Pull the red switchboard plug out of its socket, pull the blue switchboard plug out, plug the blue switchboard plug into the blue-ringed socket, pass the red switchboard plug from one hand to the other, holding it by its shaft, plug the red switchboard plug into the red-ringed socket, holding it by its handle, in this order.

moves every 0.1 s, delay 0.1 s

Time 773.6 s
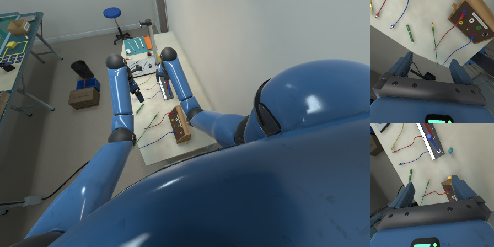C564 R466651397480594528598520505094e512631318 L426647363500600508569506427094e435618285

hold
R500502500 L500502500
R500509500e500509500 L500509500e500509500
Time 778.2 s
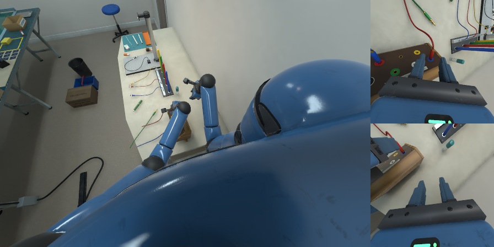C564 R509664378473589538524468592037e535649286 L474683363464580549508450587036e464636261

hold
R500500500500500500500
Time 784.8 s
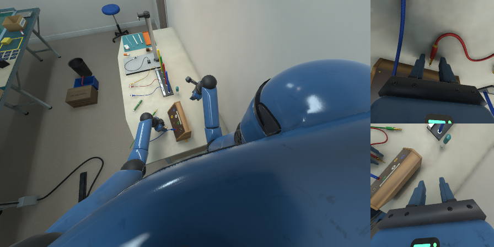C564 R510664378473588538535472589037e536650285 L458719344531594516454500589036e443640259

L511502504501500498500
L507500503
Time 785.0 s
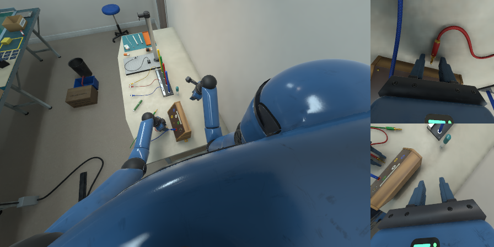C564 R510664378473588538535472589037e536650285 L461720345533593516455500589036e443639260

hold
hold
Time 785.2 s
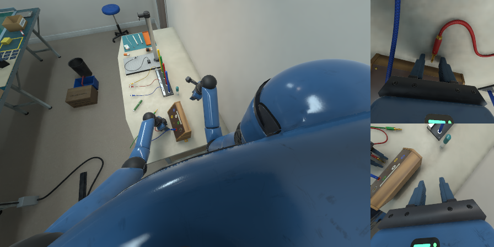C564 R510664378473588538535472589037e536650285 L462720346533593517455500589036e444639261

hold
L500500500500500500464
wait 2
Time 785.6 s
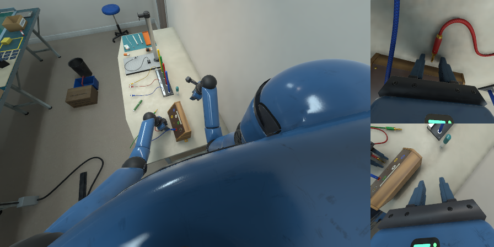C564 R510664378473588538535472589037e536650285 L463720346533593517455500589036e444639261

hold
hold
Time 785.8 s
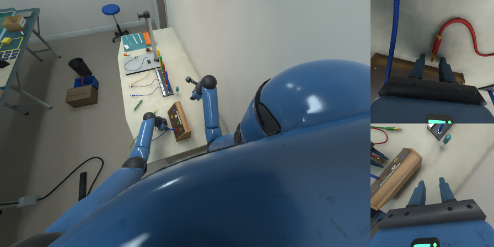C564 R510664378473588538535472589037e536650285 L463720346533593517455500589029e444639261

hold
hold
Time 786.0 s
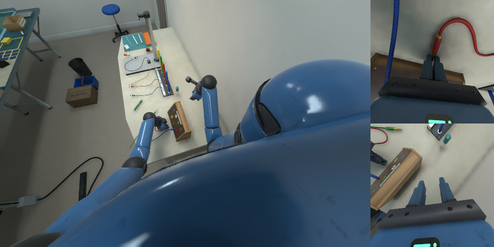C564 R510664378473588538535472589037e536650285 L463720346533593517455500589005e444639261

hold
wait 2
R492503491499497500500 L500488499
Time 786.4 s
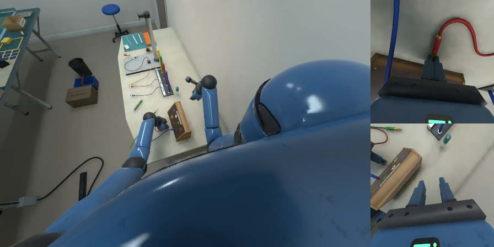C564 R510664378473588538535472589037e536650285 L463720346533593517455500589005e444639261

R483508480498493500500 L499477499
R476512471498489500500 L497476497501501501500
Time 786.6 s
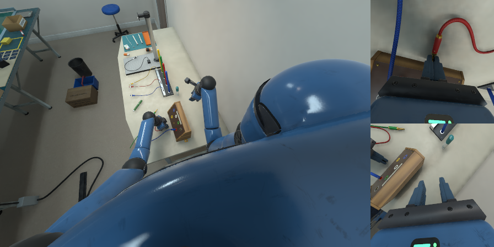C564 R507665375472589536532473591037e536650284 L462716346533593517455500589005e444639259

R472515465498487500500 L495480495503503502500
R471518462497487500500 L493487495506505505500
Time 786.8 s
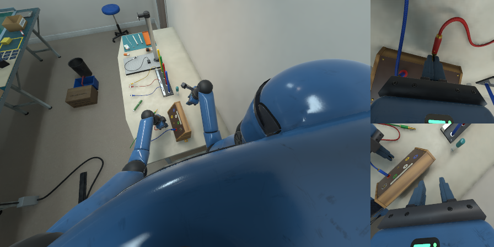C564 R502669368469589532524475594037e536651280 L462711345532593518456498590005e444641257

R472519462497487500500 L491494495508507508500
R473522463497486500500 L491497494510509509500
